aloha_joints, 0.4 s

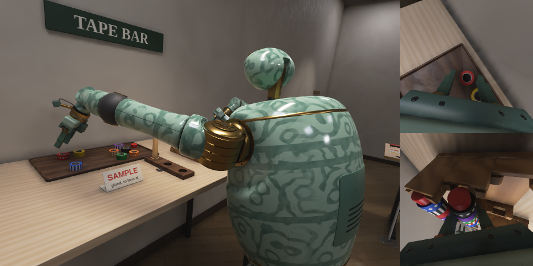R joints 96 49 -63 74 -95 84 64, 682 -245 97, 30 66 -69, -83 -17 -53, 41. L joints 121 34 -113 42 -125 88 38, 742 487 75, 28 42 -86, 82 -58 -2, 50. Torso joints 169. Base. Camera -224 604 345, 74 -63 -22, -63 -77 8
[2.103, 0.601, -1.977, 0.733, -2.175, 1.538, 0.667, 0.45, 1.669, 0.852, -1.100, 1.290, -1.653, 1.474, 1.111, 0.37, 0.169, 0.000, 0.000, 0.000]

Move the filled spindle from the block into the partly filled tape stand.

[2.104, 0.602, -1.977, 0.734, -2.175, 1.538, 0.667, 0.45, 1.628, 0.856, -1.095, 1.295, -1.643, 1.439, 1.103, 0.30, 0.169, 0.000, 0.000, 0.000]
